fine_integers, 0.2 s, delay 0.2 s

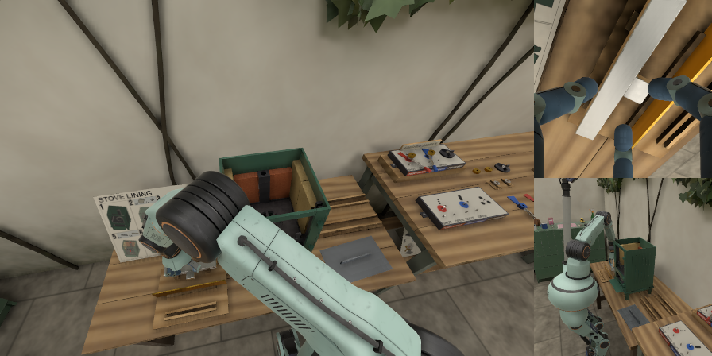R 345 442 97, 0 0 -100, -100 0 0, 51, tips 0 -34 147, 29 17 146, -29 17 147. Base. Head -10 49. Camera 48 196 875, 64 -12 -76, -18 -98 0
34499,44154,9741,-22203,22206,-41,5104,0,-3381,14710,2886,1684,14646,-2872,1691,14683,0,0,0,-1821,8577

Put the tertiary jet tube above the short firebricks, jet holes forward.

34472,44104,6232,-22207,22211,-43,3784,0,-2381,14710,2136,1234,14646,-2072,1191,14684,1,-6,-1,-1847,8565
